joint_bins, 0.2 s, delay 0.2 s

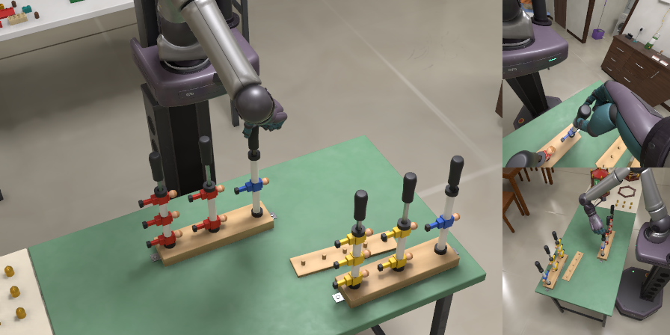R joints 21 35 26 99 11 83 -111, 377 46 318, -32 -19 -93, -50 86 0, 14, tips 15 25 124, 15 66 126, 7 44 74, -10 40 66, -22 39 60. Torso joints 804. Base. Camera 1647 -479 1464, -68 28 -68, 41 91 -4

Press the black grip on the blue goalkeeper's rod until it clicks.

129 126 129 128 129 131 129 0 128 129 127 129 125 127 128 128 126 128 128 126 128 128 126 128 128 128 128
